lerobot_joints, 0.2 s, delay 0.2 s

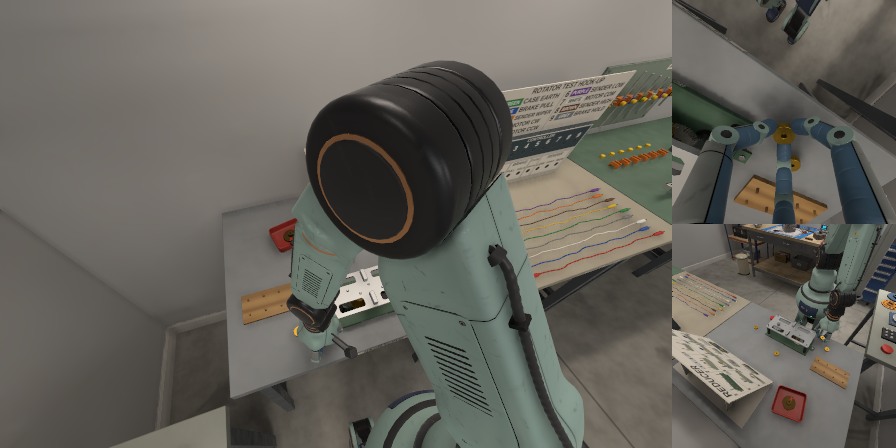R joints -38 28 138 -14 11 -51, 250 202 30, 0 0 -100, -21 98 0, 20, tips 0 -18 146, 15 9 146, -16 9 147. Torso joints 316. Base. Camera 45 197 715, 65 -11 -76, -17 -99 0
{"j1.pos": -37.7, "j2.pos": 27.8, "j3.pos": 137.8, "j4.pos": -14.0, "j5.pos": 11.3, "j6.pos": -51.1, "grip.pos": 14, "thumb_x.pos": 0.0, "thumb_y.pos": -17.6, "thumb_z.pos": 146.1, "index_x.pos": 15.4, "index_y.pos": 8.7, "index_z.pos": 146.0, "middle_x.pos": -15.7, "middle_y.pos": 9.1, "middle_z.pos": 146.6, "t1.pos": 315.5, "forward.pos": 0.0, "left.pos": 0.0, "turn_left.pos": 0.0}

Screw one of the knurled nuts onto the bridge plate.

{"j1.pos": -37.9, "j2.pos": 23.9, "j3.pos": 138.1, "j4.pos": -10.9, "j5.pos": 14.8, "j6.pos": -66.5, "grip.pos": 3, "thumb_x.pos": 0.0, "thumb_y.pos": -9.2, "thumb_z.pos": 142.5, "index_x.pos": 5.5, "index_y.pos": 3.8, "index_z.pos": 141.3, "middle_x.pos": -3.9, "middle_y.pos": 2.0, "middle_z.pos": 140.8, "t1.pos": 315.5, "forward.pos": -0.2, "left.pos": 0.0, "turn_left.pos": 0.0}
